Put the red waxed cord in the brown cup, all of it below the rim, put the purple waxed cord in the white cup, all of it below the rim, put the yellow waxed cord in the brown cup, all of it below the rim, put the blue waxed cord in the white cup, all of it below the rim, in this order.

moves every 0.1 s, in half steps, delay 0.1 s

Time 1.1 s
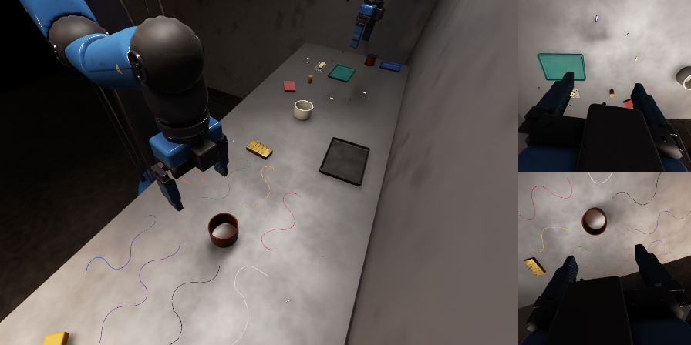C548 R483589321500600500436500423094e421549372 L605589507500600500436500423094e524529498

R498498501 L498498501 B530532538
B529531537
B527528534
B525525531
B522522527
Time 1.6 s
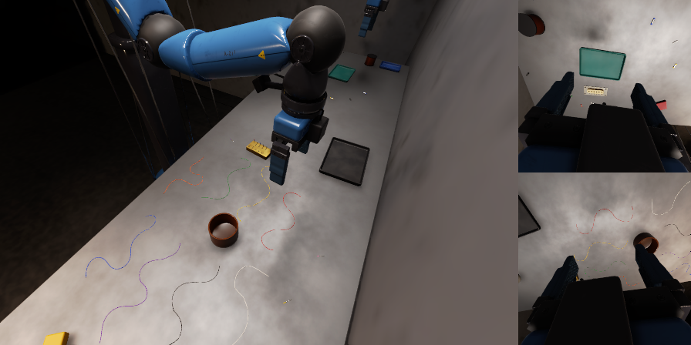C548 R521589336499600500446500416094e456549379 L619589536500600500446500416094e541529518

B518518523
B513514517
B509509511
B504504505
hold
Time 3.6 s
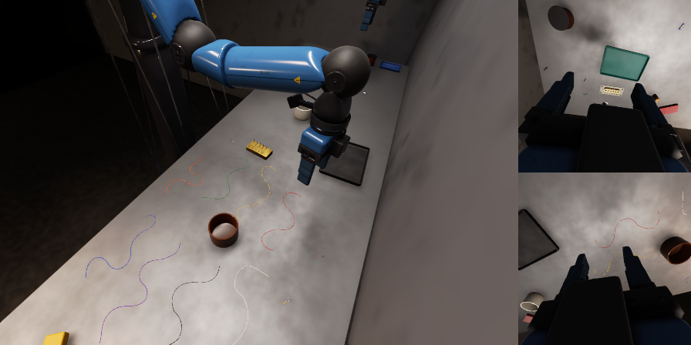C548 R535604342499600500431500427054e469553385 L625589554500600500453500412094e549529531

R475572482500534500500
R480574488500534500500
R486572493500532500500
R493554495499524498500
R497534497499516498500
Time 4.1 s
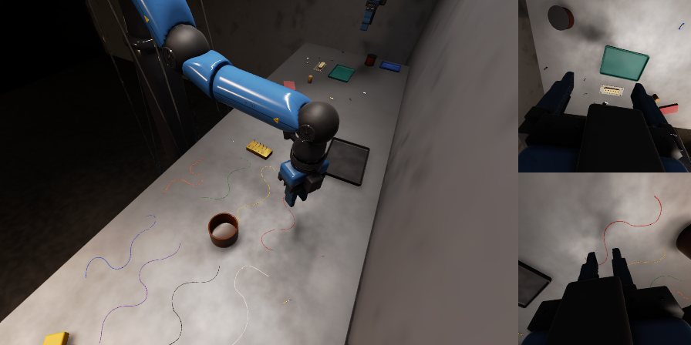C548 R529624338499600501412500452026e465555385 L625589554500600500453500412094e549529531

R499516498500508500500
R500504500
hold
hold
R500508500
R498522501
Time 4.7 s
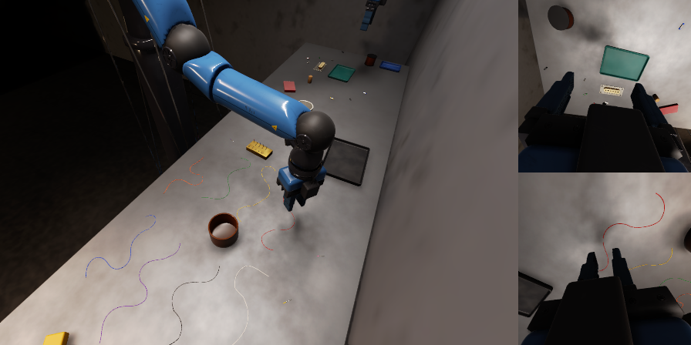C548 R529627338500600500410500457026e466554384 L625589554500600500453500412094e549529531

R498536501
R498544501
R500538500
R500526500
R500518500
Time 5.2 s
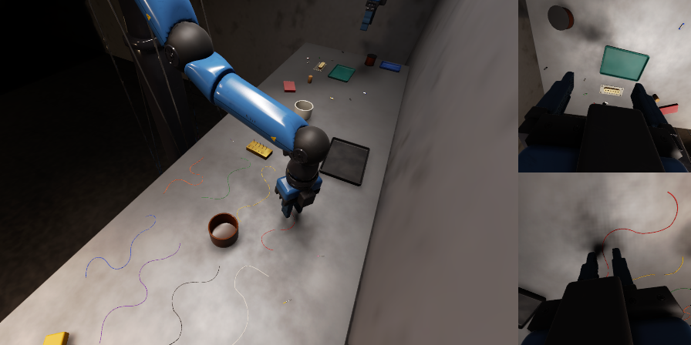C548 R529637338500600500410500457026e468553383 L625589554500600500453500412094e549529531

R500512500
R500506500
R500506500500500500474
hold
hold
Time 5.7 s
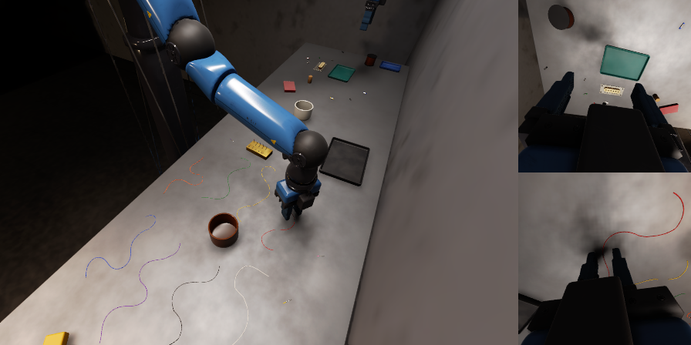C548 R529639338500600500410500457026e469552382 L625589554500600500453500412094e549529531

hold
hold
hold
hold
hold
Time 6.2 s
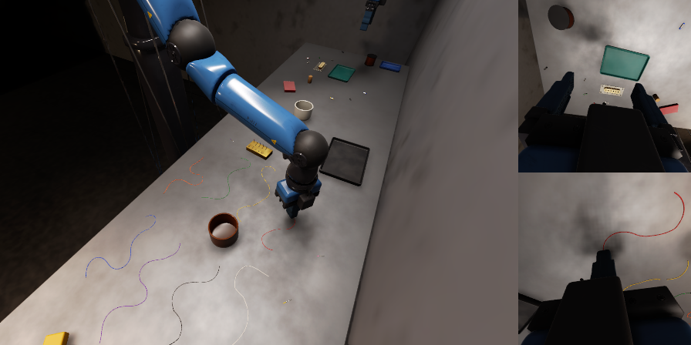C548 R529639338500600500410500457000e469552382 L625589554500600500453500412094e549529531

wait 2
R499496498
R499482498
R500458500
R498442501
R498424501
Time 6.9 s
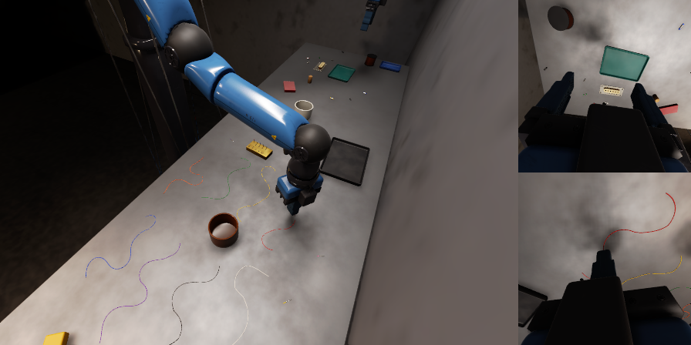C548 R529634338500600500410500457000e467553384 L626589554500600500453500412094e549529531

R498410501
R499402498
R497400497500500500500
R490402498497500497500
R482406497496500495500
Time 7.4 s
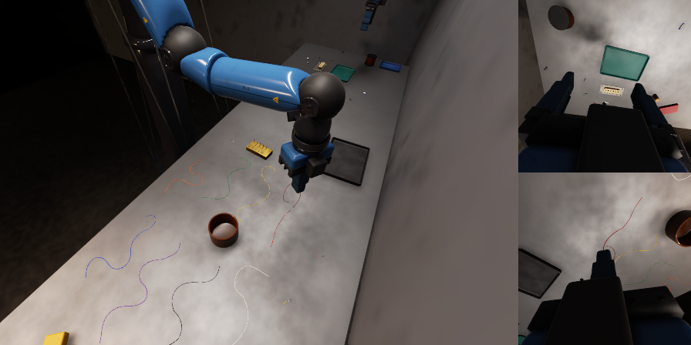C548 R528607338501600499410500457000e464556386 L625589554500600500453500412094e549529531

R468414493494500492500
R454424492491500489500
R436442488490500491500
R423456483488500489500
R412472479487500490500
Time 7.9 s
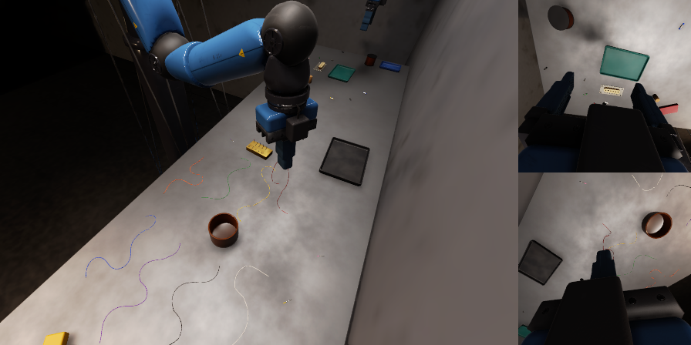C548 R518589336509599492410505457000e456560388 L625589554500600500453500412094e549529531

R407484479488500495500
R407494479490500498500
R411498480492500499500
R422500484
R434500487496502501500
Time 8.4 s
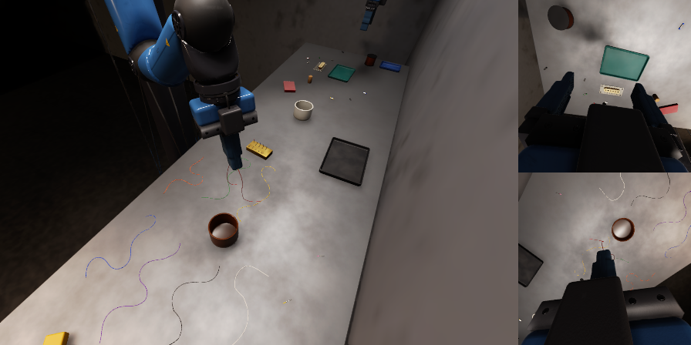C548 R492584330515597482410506456000e441565395 L625589554500600500453500412094e549529531

R451500488497502503500
R465500493497500503500
R479500494
R489500496
R494500499
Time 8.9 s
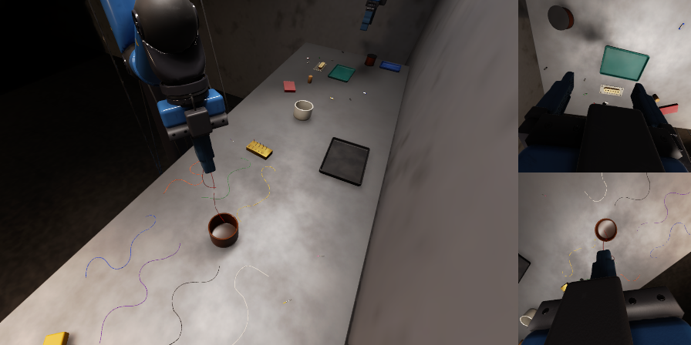C548 R482584327514597480410504456000e436567398 L625589554500600500453500412094e549529531

hold
R500500500
hold
hold
hold
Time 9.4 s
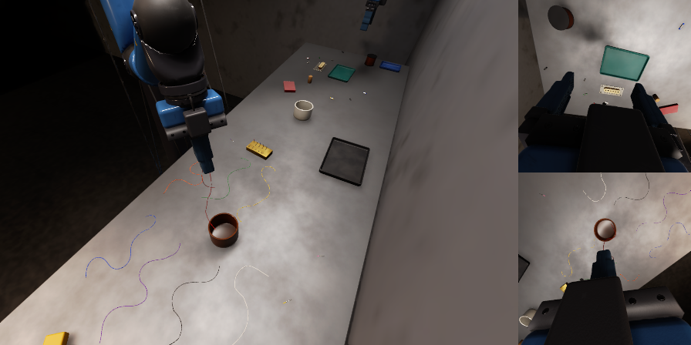C548 R481584327514597480410504456000e436567398 L625589554500600500453500412094e549529531

hold
hold
hold
hold
hold
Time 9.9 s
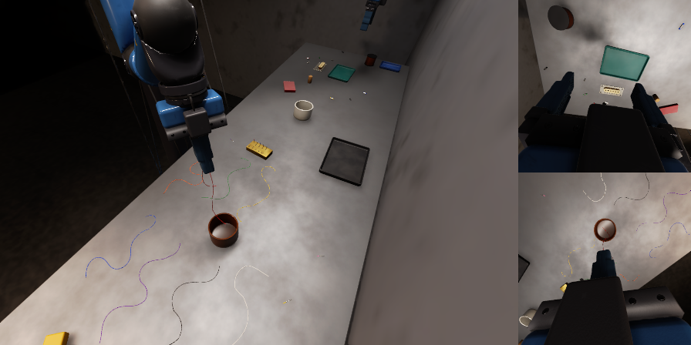C548 R481584327514597480410504456000e436567398 L625589554500600500453500412094e549529531

hold
hold
hold
hold
hold
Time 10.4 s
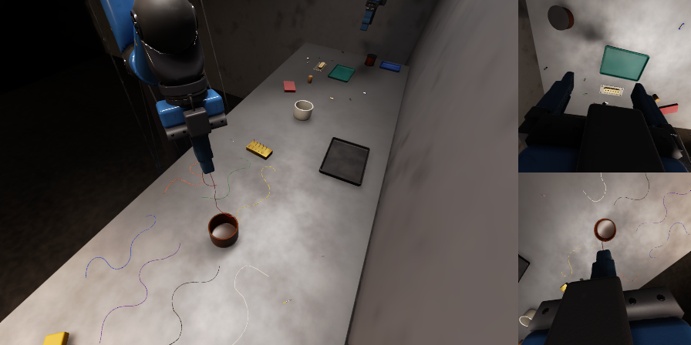C548 R481584327514597480410504456000e436567398 L625589554500600500453500412094e549529531

hold
hold
R499510498501500502500
R499524496503500503500
R503540487507500505500
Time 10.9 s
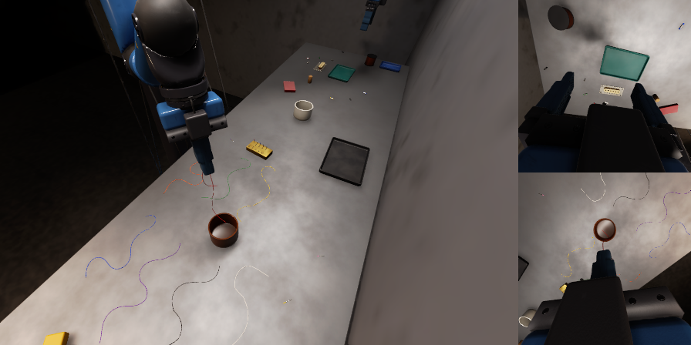C548 R481585327513597480410503456000e436567398 L625589554500600500453500412094e549529531

R503550479511500507500
R506548469512502508500
R507540465512502508500
R510534465511500507500
R510532465511498507500
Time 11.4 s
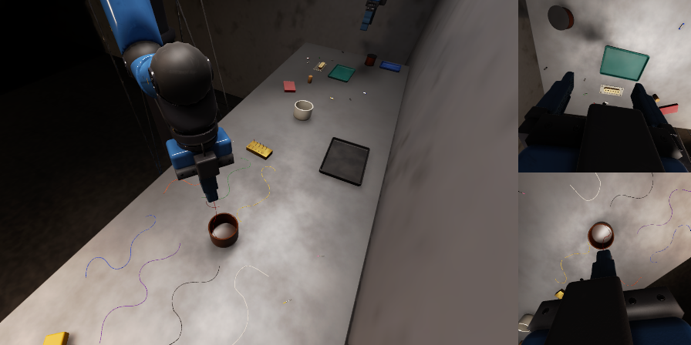C548 R483598320506599490409501458000e439565392 L625589554500600500453500412094e549529531

R511534470511500507500
R511540478509500505500
R507550496505500503500
R503558513505500503500
R500562526
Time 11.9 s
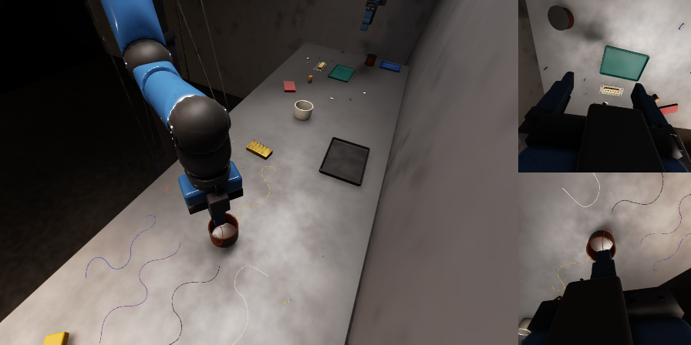C548 R486610315501600499410500457000e444562384 L625589554500600500453500412094e549529531

R502560530
R500562526
R500562516
R498564507
R500558500
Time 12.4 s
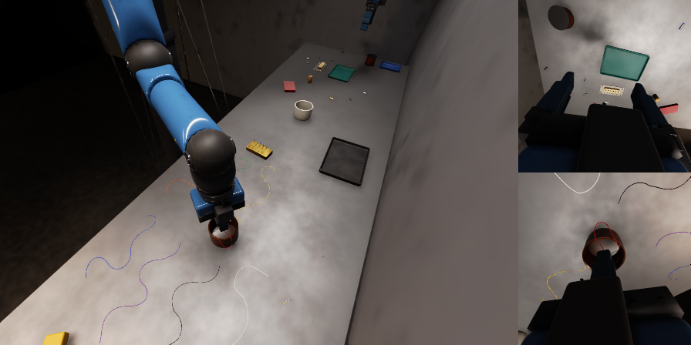C548 R486628321500600500410500457000e443563388 L625589554500600500453500412094e549529531

R502544499
R500526500500500500500
R498510501
hold
hold
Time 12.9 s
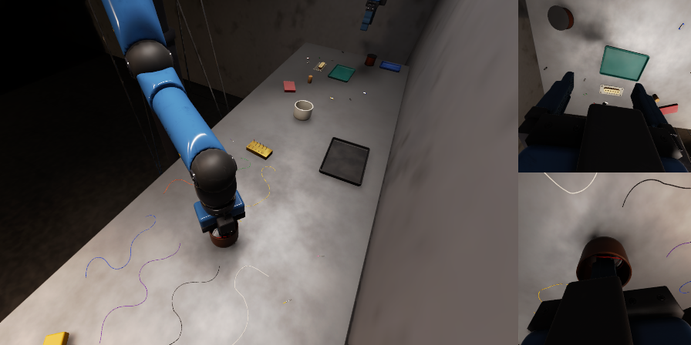C548 R486636321500600500410500457000e443563387 L625589554500600500453500412094e549529531

R500500500
R500500500500500500515
hold
hold
hold
R500496500
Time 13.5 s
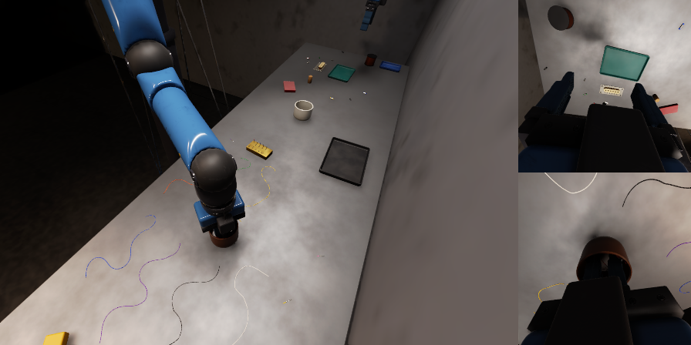C548 R486636321500600500410500457015e443563387 L625589554500600500453500412094e549529531

R500478500
R500456500
R500428500
R500408500
R498418501
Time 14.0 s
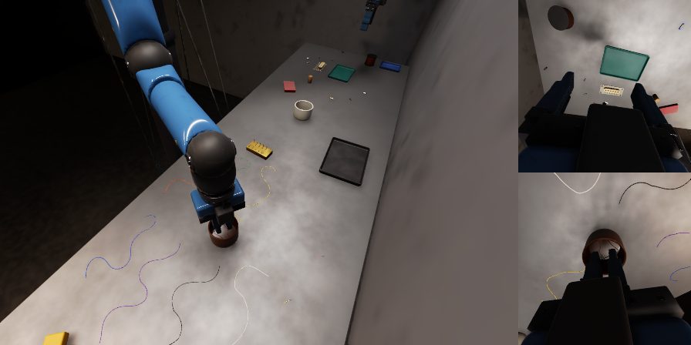C548 R486624321500600500410500457015e443564388 L625589554500600500453500412094e549529531

R498442501
R499470498
hold
hold
R500500500
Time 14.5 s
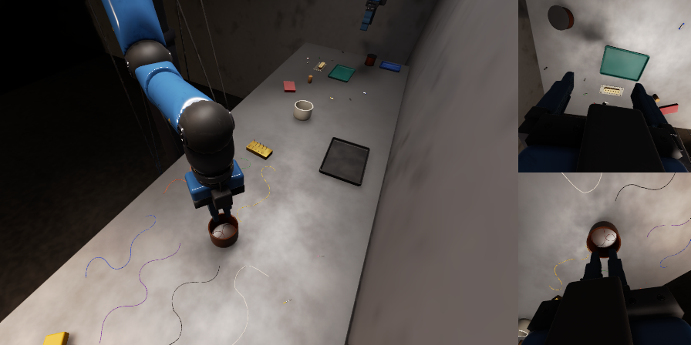C548 R486614321500600500410500457015e443563388 L625589554500600500453500412094e549529531

R499498498500500500540
R487498490500494500540
R472500479500488500540
R450500458500478500540
R430500441500470500536
R418500433500466500500
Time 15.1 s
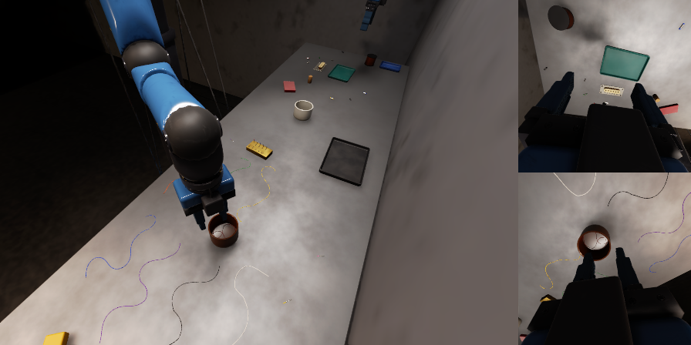C548 R480614316500600500414500449043e442563386 L625589554500600500453500412094e549529531

R413500430500464500500
R413500430498464501500
R416500430498464501500
R423508436498464501500
R433520444498464501500
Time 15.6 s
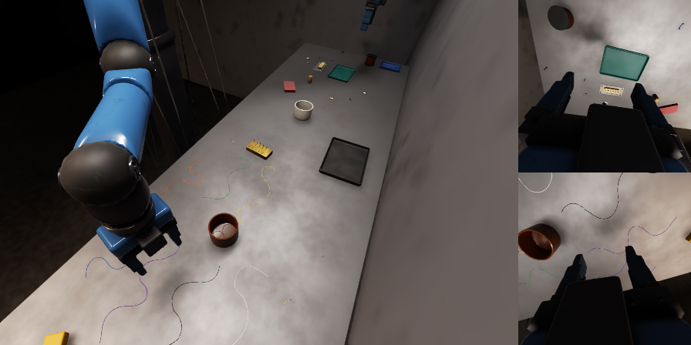C548 R459614299500600500433500425065e437559374 L625589554500600500453500412094e549529531

R447542458498464501500
R466556471500466500500
R483552486500474500500
R493536495498484501500
R500518500
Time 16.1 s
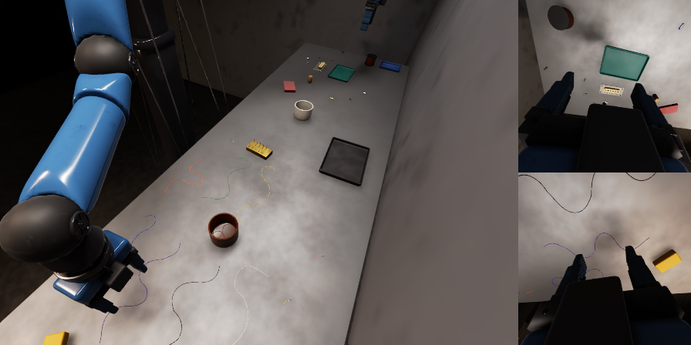C548 R444625286500600501463501407065e433554364 L625589554500600500453500412094e549529531

R503504500497498500500
R501500502
R500500503500500500500
R500502500
R500510500
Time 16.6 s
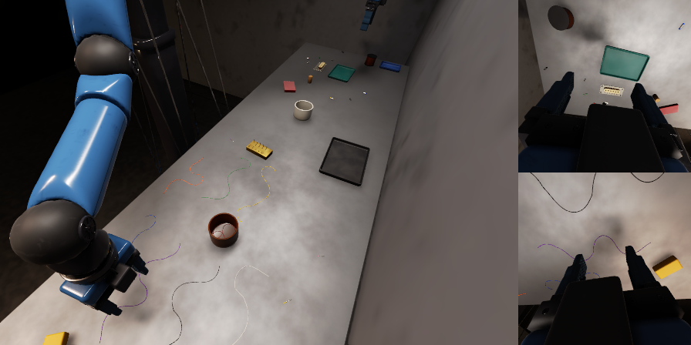C548 R444627286500600500466500406065e433554364 L625589554500600500453500412094e549529531

R500522500
R501536502
R501542502
R500536500
R500526500
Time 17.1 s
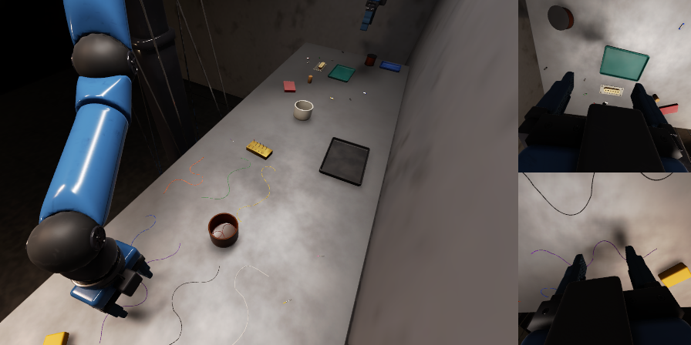C548 R444635287500600500466500406065e434553362 L625589554500600500453500412094e549529531

R500518500
R500510500
hold
hold
hold
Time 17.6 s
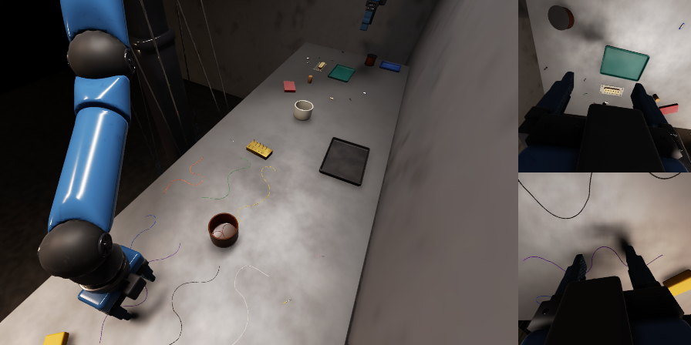C548 R444639287500600500466500406065e434551360 L625589554500600500453500412094e549529531

R500504500500500500460
R500504500500500500460
R500504500500500500460
hold
R499506498499500498460
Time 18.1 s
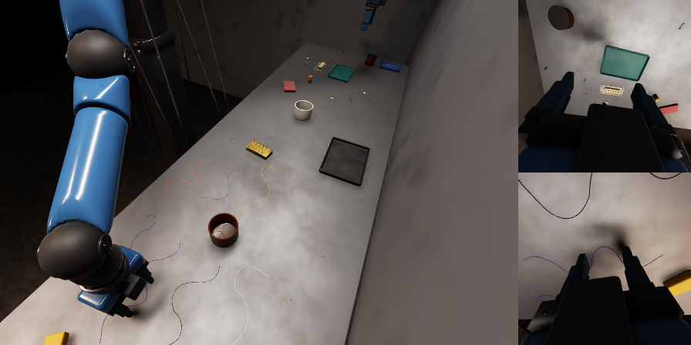C548 R444639287500600501466501406055e434551360 L625589554500600500453500412094e549529531

R500504503500500500490
R500504503500500500473
hold
hold
hold
